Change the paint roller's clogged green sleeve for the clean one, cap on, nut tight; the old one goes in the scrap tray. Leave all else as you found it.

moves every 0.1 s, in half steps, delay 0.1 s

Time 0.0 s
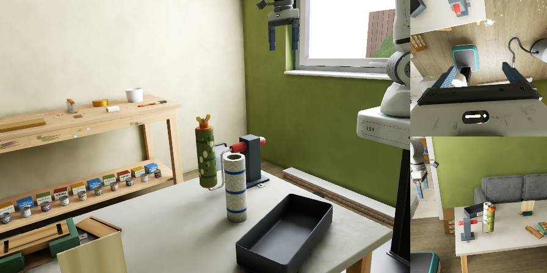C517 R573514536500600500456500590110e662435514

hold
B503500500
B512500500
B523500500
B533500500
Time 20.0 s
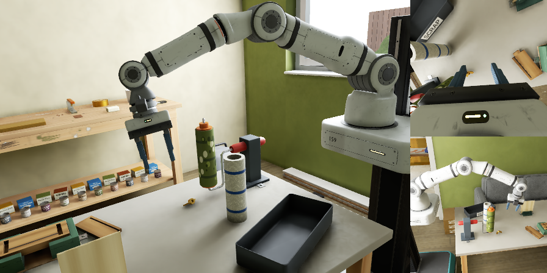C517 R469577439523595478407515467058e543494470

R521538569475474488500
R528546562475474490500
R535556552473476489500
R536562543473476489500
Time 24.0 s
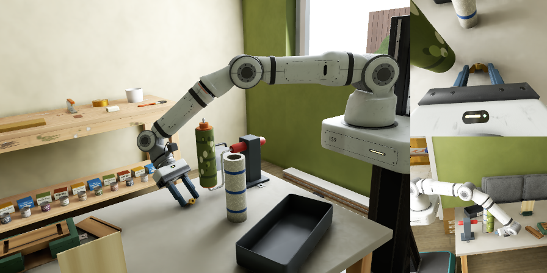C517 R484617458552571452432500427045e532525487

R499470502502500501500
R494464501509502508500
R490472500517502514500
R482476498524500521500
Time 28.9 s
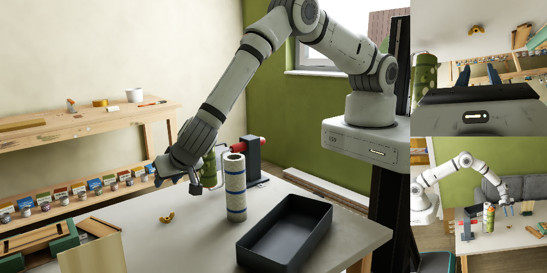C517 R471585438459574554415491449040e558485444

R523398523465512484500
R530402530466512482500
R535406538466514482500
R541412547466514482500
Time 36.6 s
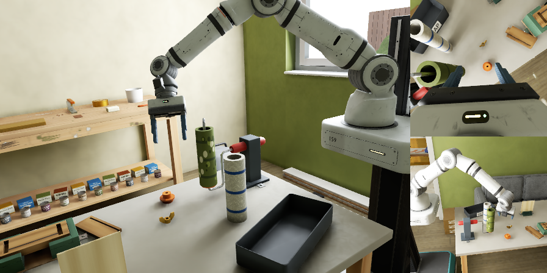C517 R474566469505582444400505499076e553473495

R561426539460496499500
R569444541461496500500
R575472536464496500500
R574500523467496499500
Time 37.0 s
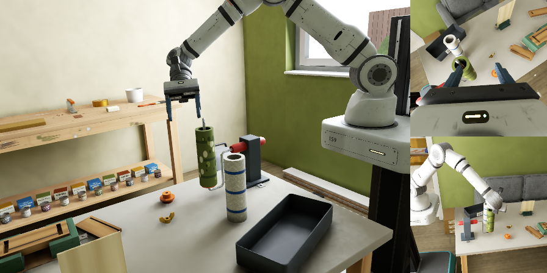C517 R488554476505564424400502495076e561465504

R562532498467496499500
R547556474467496499500
R527568456474496499500
R515566450481498499500
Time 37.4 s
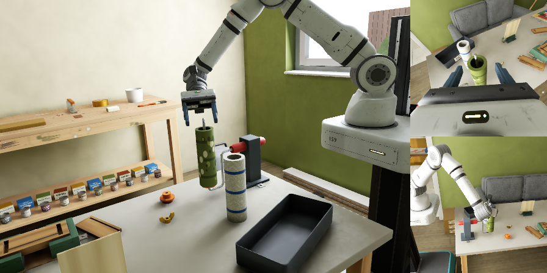C517 R497564473507546412400501492076e557470508

R507554454
R504542466
R502524482
hold
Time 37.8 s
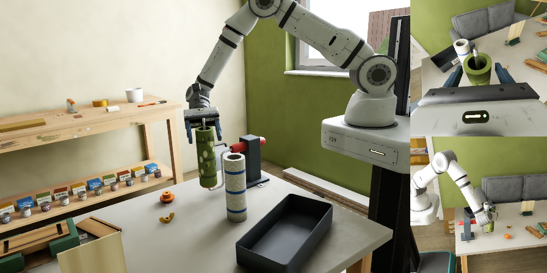C517 R498573465507542410400500492076e552476506

hold
R500498500500500500460
R500498500500500500460
R500498500500500500460
R500500500500500500460
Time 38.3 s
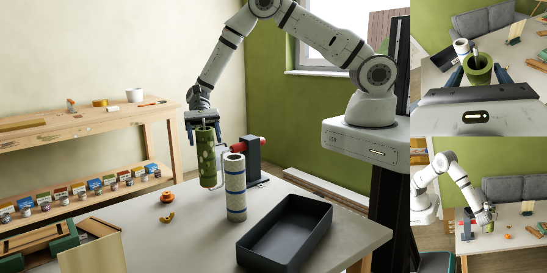C517 R498573465507542410400500492063e552476505

R500500500500500500460
R500500500500500500490
R500500500500500500490
R500500500500500500490
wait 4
R500490500
R500480500
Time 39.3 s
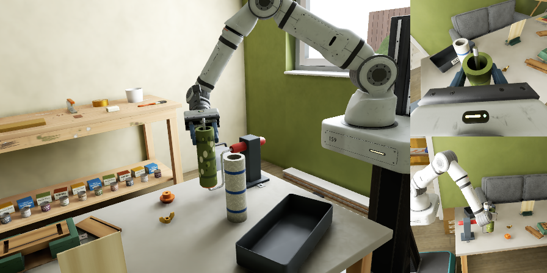C517 R498573465507543410400500492055e553476505

R500464500
R502444501
R502418504
R502398504
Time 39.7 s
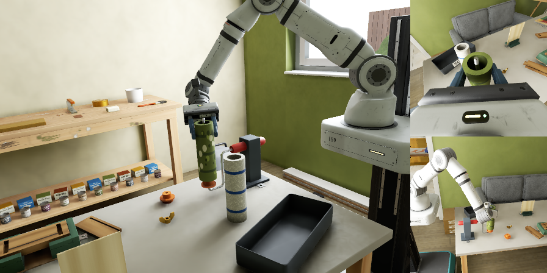C517 R498563465507543410400500492055e557470505

R502390501
R500382500
R500378500
R500378500
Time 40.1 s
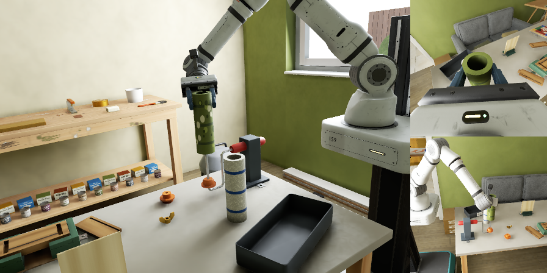C517 R498539465507543410400500492055e568459503

R500380500
R501382498500500500500
R504392493507500497500
R510408482514502493500
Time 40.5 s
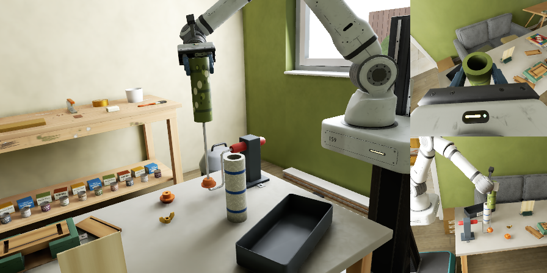C517 R499516465508544411400501492055e578451500

R522438457522504488500
R536472433529504486500
R546506418533506484500
R548528412536508483500
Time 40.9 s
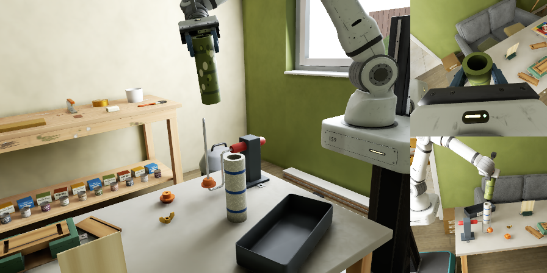C517 R505509453510560420401512496055e587445493

R549546413537508484500
R548554414537508484500
R546562418536510486500
R544566421536510486500
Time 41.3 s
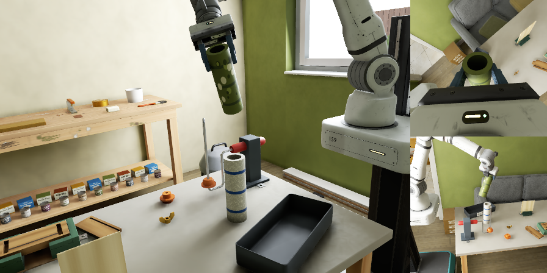C517 R514519435514577437403524507055e593442484

R543572425538510487500
R541574429538512487500
R540578433537514489500
R538582436538514490500
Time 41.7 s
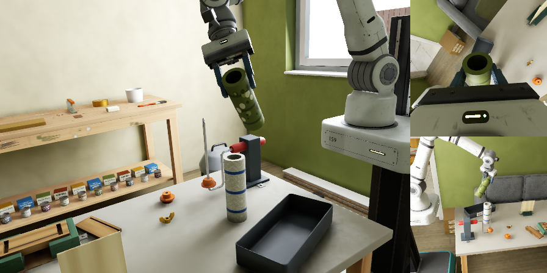C517 R522535419518589458407529522055e592444474

R536584440538512490500
R533588440537512491500
R531590446537514491500
R531592451538514494500
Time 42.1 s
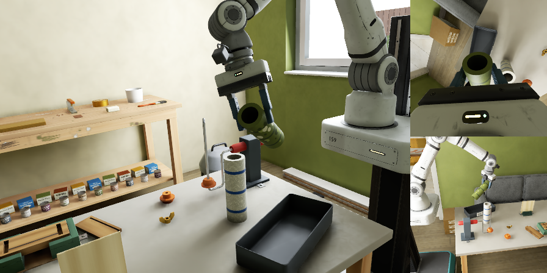C517 R529553407521596481412527538055e586450461

R527596456539514495500
R525600459539514495500
R522602467538514497500
R519604472537514499500
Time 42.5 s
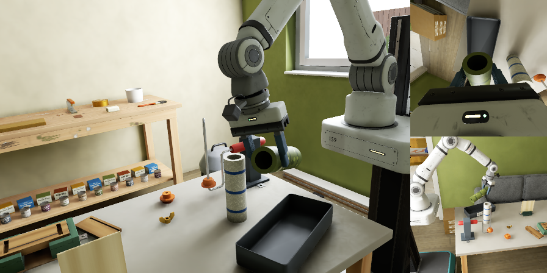C517 R534574399524597506417518553055e579463444

R516606480537514499500
R512608486537514499500
R506612494532512500500
R504612501523508501500
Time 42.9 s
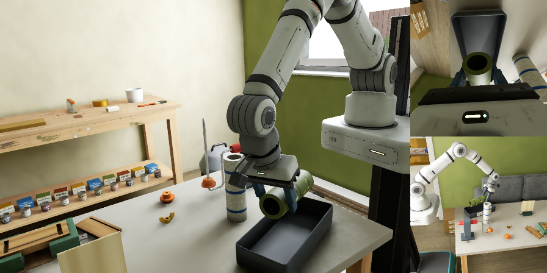C517 R537596395527592528423504563055e572482429

R502600504512504501500
R502582501
R500558500
R500540500
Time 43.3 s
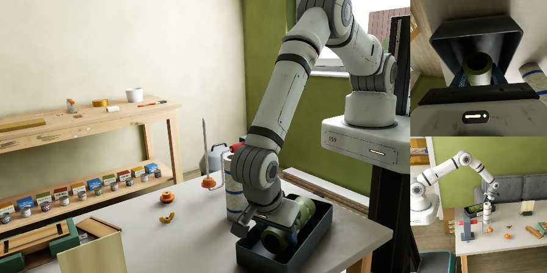C517 R537614396527591532424500565055e568495424

R500520500
hold
hold
R500504500
R500502500500500500511
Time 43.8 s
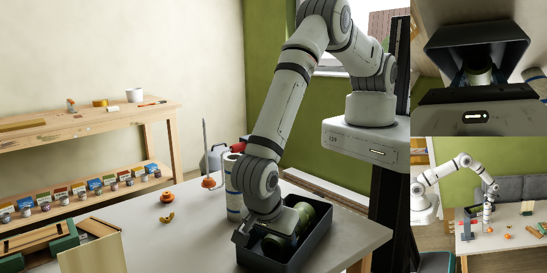C517 R537615396528591532424500565055e568496423

hold
hold
hold
R502494501
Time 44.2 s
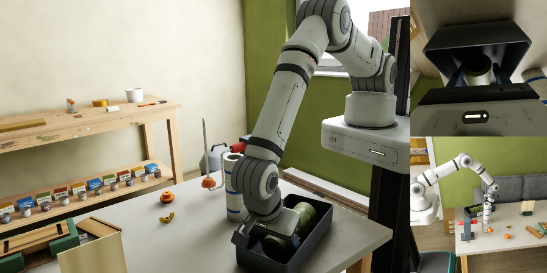C517 R537616396528590532424500565066e568497423

R500474500
R500448500500500500518
R499416502496496502500
R498394503492492502500
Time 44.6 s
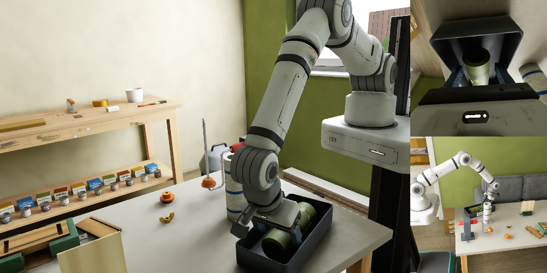C517 R537607396527591532423500564084e570490426

R491384513485488504500
R485388526481482507500
R475396544480478508500
R470408559479478510500
